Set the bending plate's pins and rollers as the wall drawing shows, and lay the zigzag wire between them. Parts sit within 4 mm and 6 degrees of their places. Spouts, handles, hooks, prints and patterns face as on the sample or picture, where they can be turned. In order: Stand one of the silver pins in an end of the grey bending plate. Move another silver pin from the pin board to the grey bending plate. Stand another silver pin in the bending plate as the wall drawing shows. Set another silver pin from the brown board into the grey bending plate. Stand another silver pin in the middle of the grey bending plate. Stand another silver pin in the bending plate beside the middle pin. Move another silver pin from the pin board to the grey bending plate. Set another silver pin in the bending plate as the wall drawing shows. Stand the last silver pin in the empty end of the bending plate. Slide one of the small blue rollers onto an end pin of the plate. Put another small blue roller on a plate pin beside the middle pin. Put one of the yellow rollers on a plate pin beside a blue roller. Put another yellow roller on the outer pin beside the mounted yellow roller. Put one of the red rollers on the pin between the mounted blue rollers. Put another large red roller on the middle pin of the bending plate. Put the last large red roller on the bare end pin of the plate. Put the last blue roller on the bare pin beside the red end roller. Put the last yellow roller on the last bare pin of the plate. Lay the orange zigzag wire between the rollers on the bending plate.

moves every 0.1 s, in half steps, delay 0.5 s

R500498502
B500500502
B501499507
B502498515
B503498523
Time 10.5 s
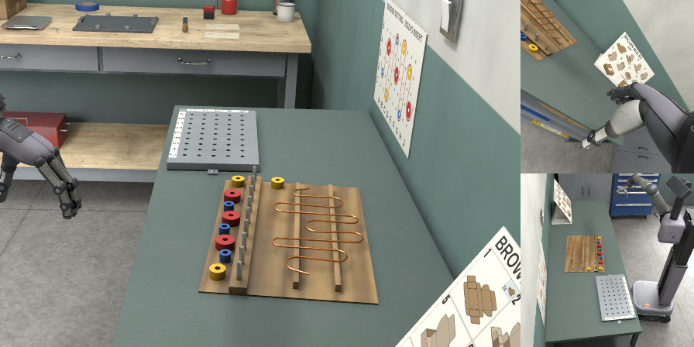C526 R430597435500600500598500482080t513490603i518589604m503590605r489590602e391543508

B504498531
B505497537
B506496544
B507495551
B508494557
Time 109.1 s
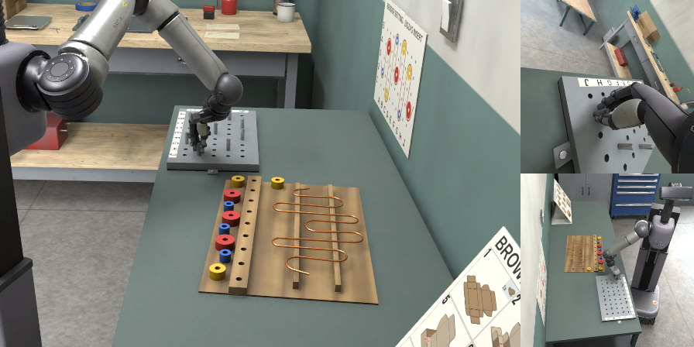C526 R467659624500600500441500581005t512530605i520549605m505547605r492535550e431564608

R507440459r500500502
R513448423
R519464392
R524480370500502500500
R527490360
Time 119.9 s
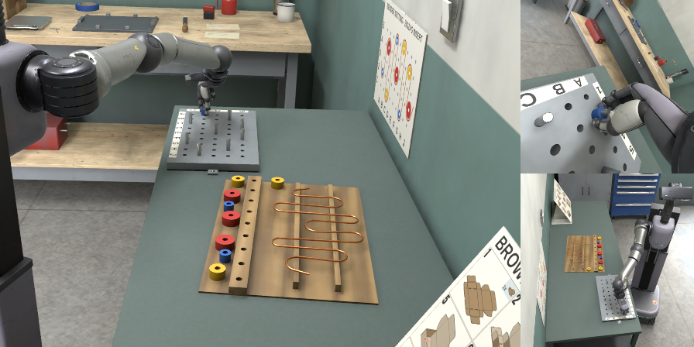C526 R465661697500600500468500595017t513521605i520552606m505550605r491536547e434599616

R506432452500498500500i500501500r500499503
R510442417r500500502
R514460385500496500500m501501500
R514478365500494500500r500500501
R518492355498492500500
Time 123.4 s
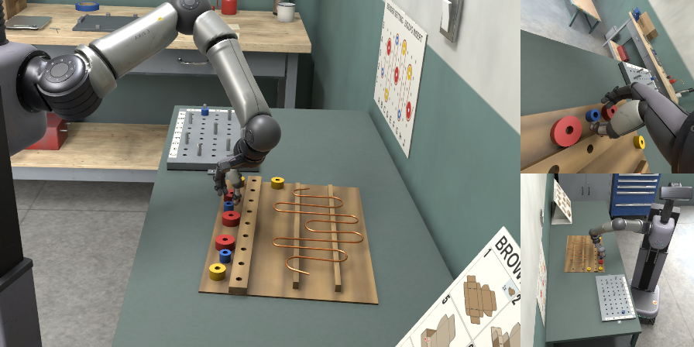C526 R487660562500600501444500583037t513515605i520564605m506564606r492534555e464568584

R500534500t500505500i500495500m500494500
R500526500t500505500i500495500m500494500
Rt500504500i500495500m500494500
Rt500505500i500494500m500494500
Rt500505500i500494500m500494500
Rt500505500i500494500m500498500
Rt500500499
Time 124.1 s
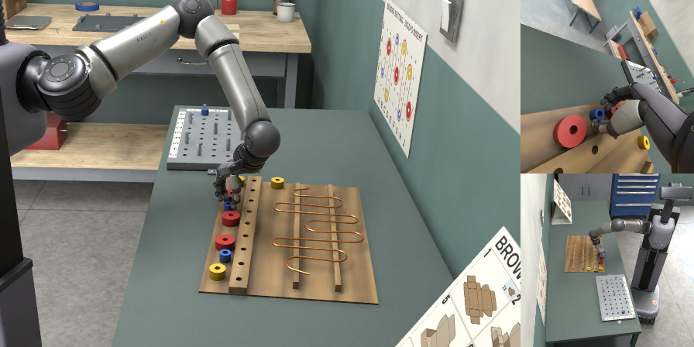C526 R487663562500600500444500583027t513519605i520560605m506559606r492534555e466570583

Rt500505498i499498499m499496498
Rt501510497i499497498m499494497r500500498
hold
R498496502r500500497
R498490502t500509498i499496499
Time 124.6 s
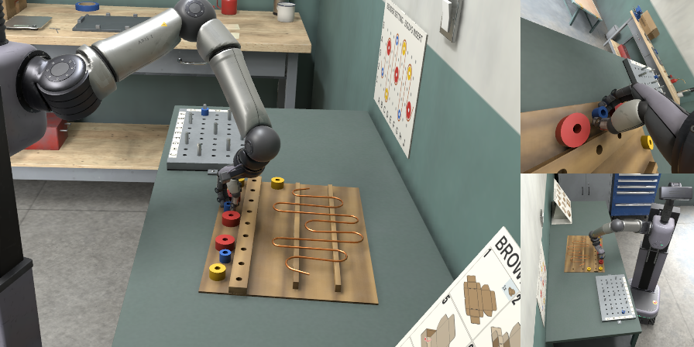C526 R487665562500600500444500583016t513523605i520552606m506552606r492534555e467571583

R498476502r500500498
R498460502r500500498
R499440508
R500424520r500500498
R501420555500504500500
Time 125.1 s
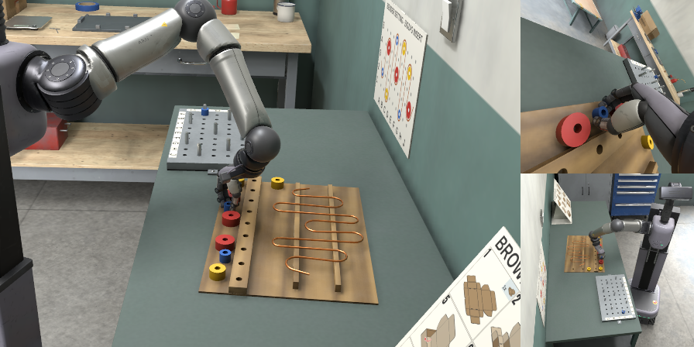C526 R488665562500600500444500583015t513524604i520552605m505551605r492534553e467571583

R502428587498510500500r500501498
R504448617500514500500t500511497r500501498
R506470634500516500500t500512497i499495498m500495498
R507486640500518500500m500494498r500501499
R507496642500518500500r500501499
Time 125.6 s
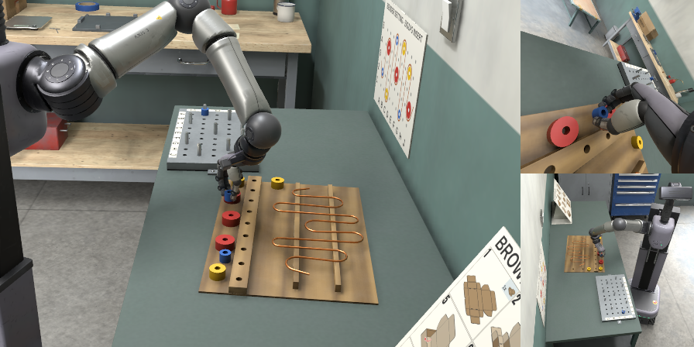C526 R488657563500600500444500583015t513524604i520552605m505551605r492534550e463566585

R505498642500518500500
R505498642502518500500r500501499
R505498642502518500500
R505498644502518500500
R507498644500518500500
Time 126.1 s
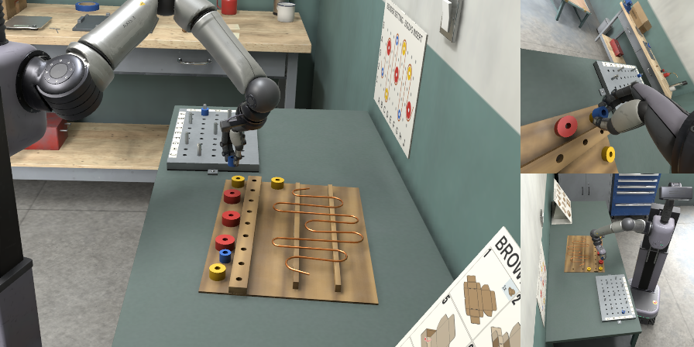C526 R489647585500600500452501588014t512525604i520552605m505551605r492535548e450561595

R507498644500518498500
R507498642502518498500
R505498642502520498500
R505498640502518500500
R505498638502518500500
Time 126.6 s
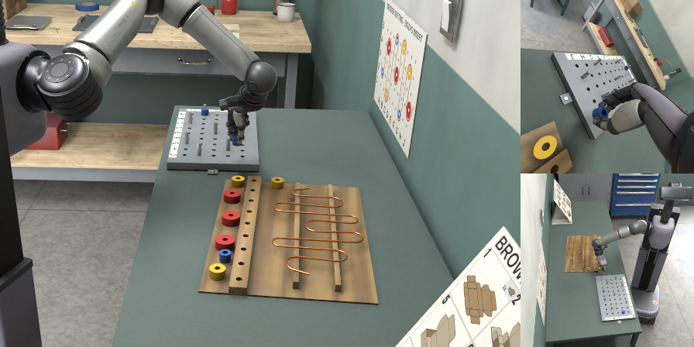C526 R490647614500600500463500593014t512525604i520552605m505552606r492536547e441563603

R505502626500516500500
R504506613500512498500
R503510591500508498500
R503516573
R502518547502504498500
